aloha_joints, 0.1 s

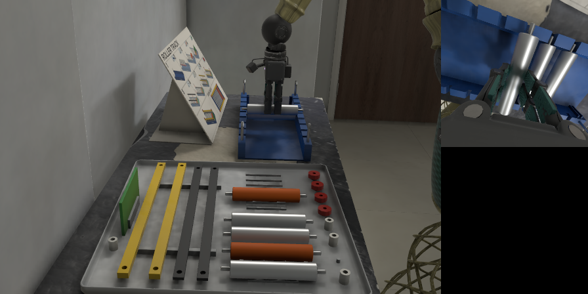R joints 161 24 -11 128 -35 -33 16, 542 -397 848, 0 0 -100, -7 -100 0, 31. Torso joints 480. Base. Camera 720 989 1335, -1 -91 -41, -100 1 1
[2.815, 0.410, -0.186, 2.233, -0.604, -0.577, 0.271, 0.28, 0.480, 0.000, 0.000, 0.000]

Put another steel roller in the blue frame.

[2.811, 0.408, -0.187, 2.234, -0.605, -0.570, 0.272, 0.00, 0.479, 0.000, 0.000, 0.000]
